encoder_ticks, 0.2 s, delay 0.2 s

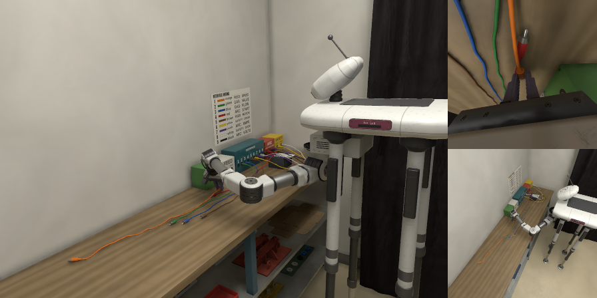R joints -71 86 80 100 74 83 -134, 742 106 30, 11 -41 -91, 96 27 0, 14. Torso joints 558. Base. Camera -293 1315 668, 61 -75 -26, -78 -62 -7
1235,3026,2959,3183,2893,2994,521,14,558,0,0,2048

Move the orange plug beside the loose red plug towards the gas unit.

1282,3048,2938,3062,2859,3050,635,0,558,0,0,2048
